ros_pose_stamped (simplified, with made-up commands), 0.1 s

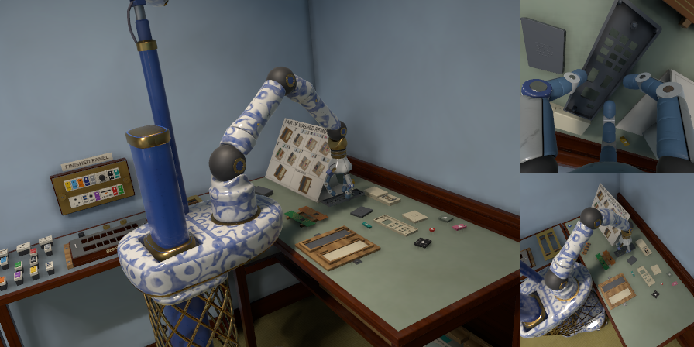R 567 76 58, 0 0 -100, 11 99 0, 49, tips 0 -38 147, 24 18 145, -24 18 145. Base. Camera -507 -1152 760, 48 81 -34, 83 -54 -13
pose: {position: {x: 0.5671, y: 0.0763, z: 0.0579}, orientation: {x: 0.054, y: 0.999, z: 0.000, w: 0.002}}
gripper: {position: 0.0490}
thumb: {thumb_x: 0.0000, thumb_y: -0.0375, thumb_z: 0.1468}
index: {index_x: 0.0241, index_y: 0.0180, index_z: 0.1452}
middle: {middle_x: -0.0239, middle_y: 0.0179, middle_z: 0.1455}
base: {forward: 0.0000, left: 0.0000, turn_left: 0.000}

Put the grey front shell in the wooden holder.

pose: {position: {x: 0.5309, y: 0.0504, z: 0.0766}, orientation: {x: 0.054, y: 0.999, z: 0.000, w: 0.001}}
gripper: {position: 0.0343}
thumb: {thumb_x: 0.0000, thumb_y: -0.0286, thumb_z: 0.1449}
index: {index_x: 0.0216, index_y: 0.0123, index_z: 0.1438}
middle: {middle_x: -0.0218, middle_y: 0.0130, middle_z: 0.1443}
base: {forward: 0.0001, left: 0.0000, turn_left: 0.000}
